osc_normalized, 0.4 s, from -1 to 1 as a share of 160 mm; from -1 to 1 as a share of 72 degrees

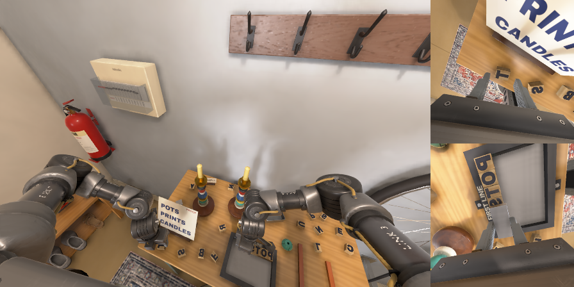R 361 -69 71, 0 0 -100, -98 18 0, 33. L 290 303 54, 0 -1 -100, 15 -99 1, 52. Base. Camera 134 18 822, 75 15 -65, 19 -98 0

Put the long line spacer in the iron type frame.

[0.021, 0.064, -0.061, -0.003, 0.001, 0.007, 0.58, 0.000, 0.000, 0.000, 0.000, 0.000, 0.000, 0.06, 0.000, 0.000, 0.000]
